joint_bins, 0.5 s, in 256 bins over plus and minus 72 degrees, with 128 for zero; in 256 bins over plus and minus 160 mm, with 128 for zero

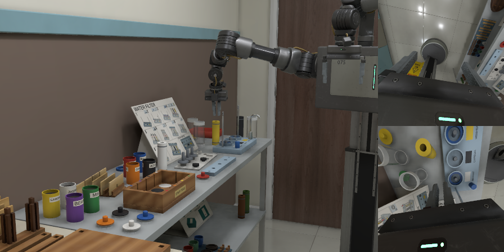R joints 110 35 94 108 61 12 -81, 161 -701 187, -14 -7 -99, -42 91 0, 12. L joints 142 10 -116 105 -60 45 -160, 448 81 409, 0 0 -100, 26 -97 0, 110. Torso joints 805. Base. Camera 2018 751 528, -74 -65 -17, -66 75 0

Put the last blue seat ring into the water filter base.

128 128 128 129 128 128 127 28 128 128 129 129 128 128 129 255 128 195 128 130
